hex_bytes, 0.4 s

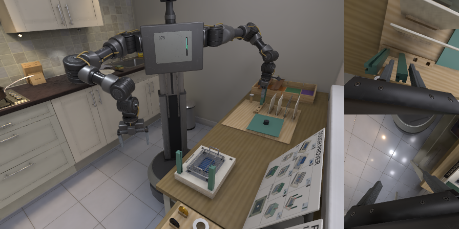R -209 528 716, 0 100 0, 99 0 13, 110. L 664 561 1302, 0 100 0, -54 0 -84, 40. Base. Camera 1413, -3 47 88, 100 6 0

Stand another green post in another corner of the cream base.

8008008008008008000008028047FF800800800EAF800800800
